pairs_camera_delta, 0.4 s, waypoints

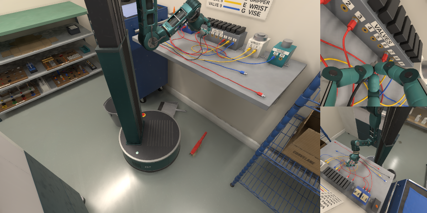R 287 -460 989, 75 17 64, 62 18 -77, 5, tips 0 -10 149, 9 5 153, -10 6 151. Base. Camera 1391, -3 -69 -72

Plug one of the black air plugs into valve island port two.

position x=-23 y=-31 z=+72 rotation rx=-1.0 ry=-9.4 rz=-7.0 grip=+9 thumb thumb_x=+0 thumb_y=+21 thumb_z=-14 index index_x=+0 index_y=+1 index_z=+0 middle middle_x=+30 middle_y=-17 middle_z=-27 | base forward=+0 left=+0 turn_left=+0.0
